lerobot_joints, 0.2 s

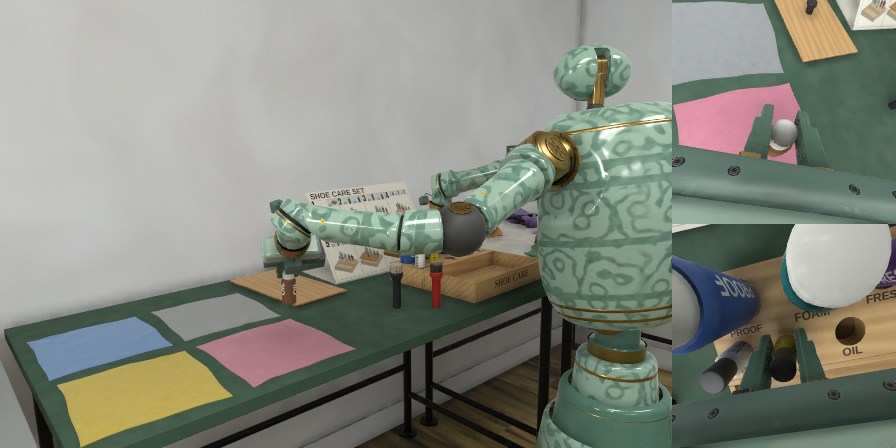R joints 89 -3 -94 76 97 -96 108, 514 81 90, 24 2 -97, 3 -100 -1, 24. L joints -26 67 49 70 137 -85 -42, 394 663 165, 69 -32 -65, -42 -91 0, 23. Torso joints 301. Base. Camera -557 1256 466, 78 -60 -18, -61 -79 -3
{"right_j1.pos": 89.1, "right_j2.pos": -2.7, "right_j3.pos": -94.3, "right_j4.pos": 75.5, "right_j5.pos": 97.0, "right_j6.pos": -96.5, "right_j7.pos": 108.3, "right_grip.pos": 22, "left_j1.pos": -25.5, "left_j2.pos": 67.1, "left_j3.pos": 49.1, "left_j4.pos": 70.2, "left_j5.pos": 137.4, "left_j6.pos": -85.4, "left_j7.pos": -41.9, "left_grip.pos": 21, "t1.pos": 301.3, "forward.pos": 0.0, "left.pos": 0.0, "turn_left.pos": 0.0}

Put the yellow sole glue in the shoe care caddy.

{"right_j1.pos": 88.5, "right_j2.pos": -2.7, "right_j3.pos": -94.6, "right_j4.pos": 75.2, "right_j5.pos": 96.2, "right_j6.pos": -95.9, "right_j7.pos": 107.9, "right_grip.pos": 17, "left_j1.pos": -25.5, "left_j2.pos": 67.1, "left_j3.pos": 49.1, "left_j4.pos": 70.2, "left_j5.pos": 137.5, "left_j6.pos": -85.4, "left_j7.pos": -41.9, "left_grip.pos": 17, "t1.pos": 301.4, "forward.pos": 0.1, "left.pos": 0.1, "turn_left.pos": 0.0}
